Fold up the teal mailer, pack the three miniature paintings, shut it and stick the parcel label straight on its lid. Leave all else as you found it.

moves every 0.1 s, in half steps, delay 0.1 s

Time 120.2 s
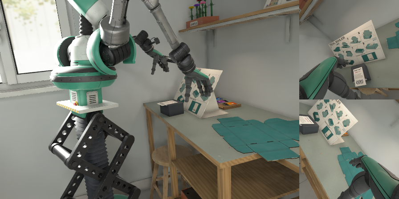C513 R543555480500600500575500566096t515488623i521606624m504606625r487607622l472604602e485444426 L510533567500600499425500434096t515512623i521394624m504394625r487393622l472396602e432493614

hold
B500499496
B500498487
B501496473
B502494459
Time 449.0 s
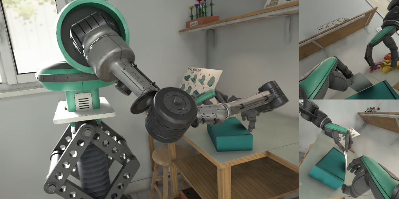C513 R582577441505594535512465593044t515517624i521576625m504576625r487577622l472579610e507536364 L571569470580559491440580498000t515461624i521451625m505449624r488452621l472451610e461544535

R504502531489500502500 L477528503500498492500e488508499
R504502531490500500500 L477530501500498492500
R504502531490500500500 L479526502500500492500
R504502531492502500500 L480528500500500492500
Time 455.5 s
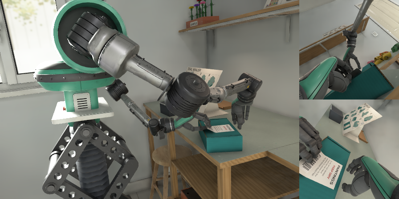C513 R584588468501600500513500599036t515521625i521572625m504572625r487573622l472575610e521533391 L550588469585552493448586504000t515451617i521439625m505439625r488439621l472436610e451550535

R515508497 Lt514549507
R515506499 Lm499504499r500501500
Lt515548507
hold
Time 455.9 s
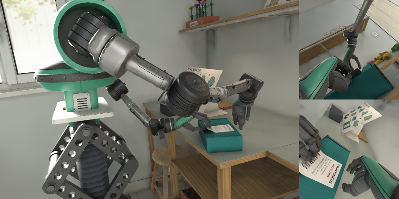C513 R585588468500600500513500599036t515521625i521572625m504572625r487573622l472575610e522532392 L550588469585552493449586504000t515451617i521439625m504439625r488439621l472436610e451550536

R509506498 Lr499501500
Lt515548506r499500500
R508500493 L508548493t516548506m501503498
R505486487500496500500 L506540493
R491482486500494500500e500494471 L506532491
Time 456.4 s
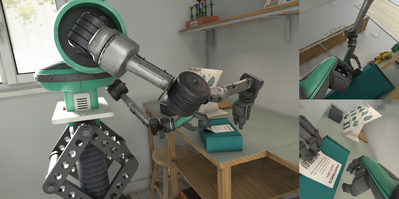C513 R585587467501600500512500599036t515521625i521572625m504572625r487573622l472575610e522532391 L551588470585552493448585504000t518452618i521440625m504440625r487439622l472436610e450549536

R469488493 L504526491m500502499r501499500
R453498500 L502520490t512545506m500501500
R449504501502500502500 L500516490500498502500t505530507i500499500m500498501r500501500l500502500
R461508500 L498512491t499511504i500499500r500506500l500506500
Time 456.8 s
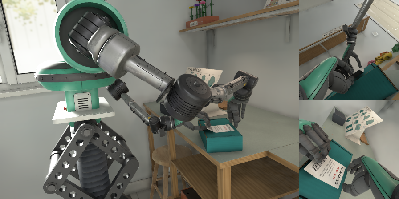C513 R577585467501600500510500599036t515521625i521572625m504572625r487573622l472575610e519533383 L551586470585553493447585504004t519461621i521442624m504441624r488438622l472436610e450549537

R480514500 L498506491t498501501i500502499m499500500
R496518499 L499498494t498507503i500497501m500498501r500498500l500498500
R500520500 L500488498500498498500t499510504
R498518502 L500484502t499516504i500494501m500496500r500493500l500494500
